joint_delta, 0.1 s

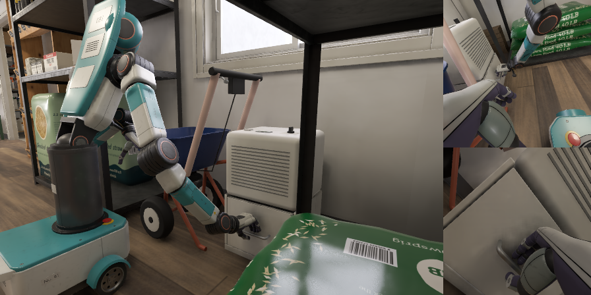R joints 8 33 -2 52 13 32 16, 432 -517 150, 50 -18 -85, 86 0 50, 24, tips 15 29 122, 21 69 122, 4 66 123, -12 67 119, -28 66 108. L joints 12 14 -63 144 9 -96 6, 187 -90 431, -34 0 -94, -40 91 14, 93, tips 15 10 122, 21 -103 119, 4 -105 123, -13 -106 119, -28 -101 98. Torso joints 10. Camera -394 -1004 682, 78 60 -18, 61 -79 -1

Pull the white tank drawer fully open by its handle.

R513499493481497506502494t500504500i501499500m500496500r500496500l500495500
